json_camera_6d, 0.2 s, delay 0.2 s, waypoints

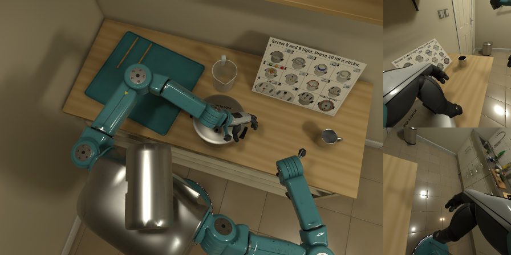R 359 218 1128, -11 5 99, 54 84 2, 66, tips 15 7 124, 21 88 125, 4 88 125. L 216 22 1171, 30 59 75, -81 58 -14, 73, tips 15 -3 124, 21 -91 125, 4 -91 125. Base. Camera 1395, -5 -30 -95
{"right": {"position": [0.359, 0.218, 1.128], "rotation": [0.834, -0.539, 0.121, 0.541, 0.841, 0.023], "gripper": 0.066, "thumb": [0.015, 0.007, 0.124], "index": [0.021, 0.088, 0.125], "middle": [0.004, 0.088, 0.125]}, "left": {"position": [0.216, 0.022, 1.171], "rotation": [0.514, 0.562, -0.648, -0.805, 0.577, -0.138], "gripper": 0.073, "thumb": [0.015, -0.003, 0.124], "index": [0.021, -0.091, 0.125], "middle": [0.004, -0.091, 0.125]}, "base": [0.000, 0.000, 0.000]}

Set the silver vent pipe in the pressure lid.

{"right": {"position": [0.359, 0.217, 1.129], "rotation": [0.834, -0.539, 0.121, 0.541, 0.841, 0.023], "gripper": 0.066, "thumb": [0.014, 0.006, 0.124], "index": [0.021, 0.087, 0.125], "middle": [0.004, 0.088, 0.125]}, "left": {"position": [0.216, 0.023, 1.171], "rotation": [0.520, 0.560, -0.645, -0.801, 0.582, -0.141], "gripper": 0.079, "thumb": [0.015, 0.002, 0.125], "index": [0.022, -0.097, 0.126], "middle": [0.004, -0.095, 0.125]}, "base": [0.000, 0.000, 0.000]}
